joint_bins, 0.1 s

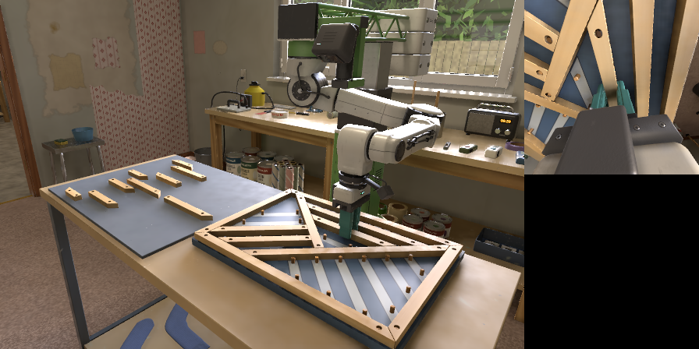R joints -104 79 91 103 -79 -92 90, 609 338 37, 0 0 -100, -100 0 0, 21. Torso joints 349. Base. Camera 1324 698 468, -69 -63 -35, -67 74 0

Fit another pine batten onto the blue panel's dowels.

128 128 128 128 128 128 128 84 128 128 128 128
